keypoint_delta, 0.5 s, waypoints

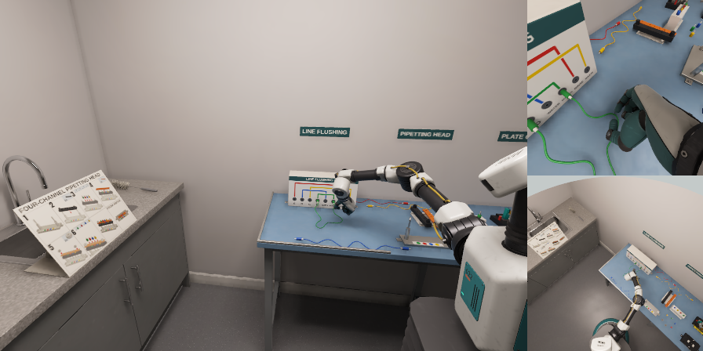R 410 675 1292, -28 84 46, 96 24 14, 6, tips 18 32 106, 18 62 108, 7 43 74, -10 40 66, -22 39 59. Base. Camera 746, 0 34 94, 100 0 0

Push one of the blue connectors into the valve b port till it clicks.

R464503485479500478484500493t500497500i500502500m500500500r500500500l501500499 B499500500
